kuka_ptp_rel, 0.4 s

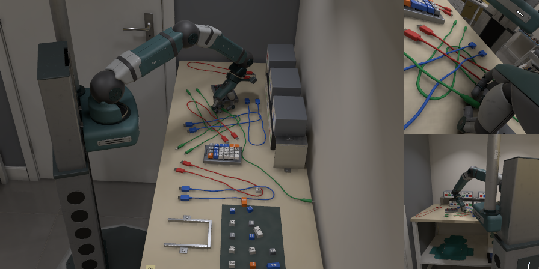R joints -24 67 63 88 -165, 528 187 -4, 3 -15 -99, -97 -22 0, 12, tips 17 28 106, 17 66 108, 6 43 74. Torso joints 665. Base. Camera 18 -1475 1184, 19 78 -60, 97 -24 0

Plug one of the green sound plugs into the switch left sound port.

GRIP(3.0)
SET_thumb({thumb_x 0.5, thumb_y 2.5, thumb_z 0.0})
SET_index({index_x 0.8, index_y -6.3, index_z -0.1})
